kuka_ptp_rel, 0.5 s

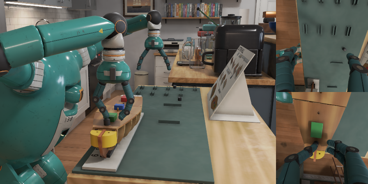R joints 111 103 -63 119 113 -100 36, 401 -340 136, -1 -1 -100, 98 18 -2, 25, tips 0 -22 145, 12 21 146, -12 20 146. L joints 125 99 -75 110 -67 102 42, 433 346 164, 0 -1 -100, 100 0 0, 126, tips 0 76 145, 12 -74 147, -12 -74 147. Torso joints 380. Base. Camera 597 -1119 384, -16 96 -23, 99 16 0

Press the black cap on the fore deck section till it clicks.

R: PTP_REL {A1 6.28, A2 -3.91, A3 -1.48, A4 -9.49, A5 0.31, A6 -6.05, A7 -3.15}
R: GRIP(36.1)
R: SET_thumb({thumb_x 0.0, thumb_y -2.2, thumb_z -2.4})
R: SET_index({index_x 0.0, index_y 4.7, index_z 0.1})
R: SET_middle({middle_x 0.0, middle_y 5.0, middle_z -0.1})
L: PTP_REL {A1 -5.59, A2 2.93, A3 -1.65, A4 -7.29, A5 -4.36, A6 -2.90, A7 -23.82}
L: GRIP(114.3)
L: SET_thumb({thumb_x 0.0, thumb_y -8.9, thumb_z -0.2})
L: SET_index({index_x 0.0, index_y 8.7, index_z -0.1})
L: SET_middle({middle_x 0.0, middle_y 9.6, middle_z -0.2})
